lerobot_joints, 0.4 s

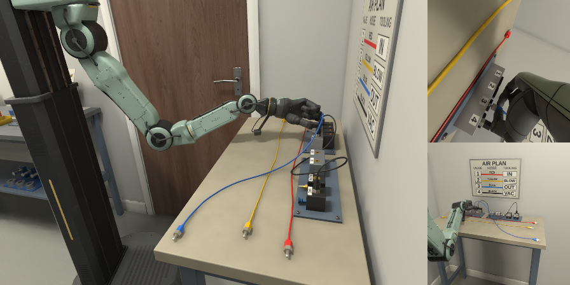R joints -2 24 89 -13 -35 -69, 848 -49 75, 70 -67 -24, 69 72 0, 0, tips 22 42 129, 25 68 131, 8 54 76, -13 51 67. Torso joints 573. Camera 574 -934 411, -10 91 -39, 99 7 -9
{"j1.pos": -1.6, "j2.pos": 23.5, "j3.pos": 89.5, "j4.pos": -13.3, "j5.pos": -34.8, "j6.pos": -69.2, "grip.pos": 0, "thumb_x.pos": 22.3, "thumb_y.pos": 42.1, "thumb_z.pos": 128.5, "index_x.pos": 25.1, "index_y.pos": 68.0, "index_z.pos": 131.0, "middle_x.pos": 8.2, "middle_y.pos": 53.9, "middle_z.pos": 76.1, "ring_x.pos": -13.4, "ring_y.pos": 51.2, "ring_z.pos": 67.5, "t1.pos": 573.2}

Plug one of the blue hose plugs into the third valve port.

{"j1.pos": -1.7, "j2.pos": 23.4, "j3.pos": 89.2, "j4.pos": -13.6, "j5.pos": -34.5, "j6.pos": -68.8, "grip.pos": 0, "thumb_x.pos": 25.1, "thumb_y.pos": 60.8, "thumb_z.pos": 118.1, "index_x.pos": 28.4, "index_y.pos": 49.0, "index_z.pos": 118.4, "middle_x.pos": 8.2, "middle_y.pos": 53.7, "middle_z.pos": 76.2, "ring_x.pos": -13.4, "ring_y.pos": 50.5, "ring_z.pos": 68.1, "t1.pos": 573.1}
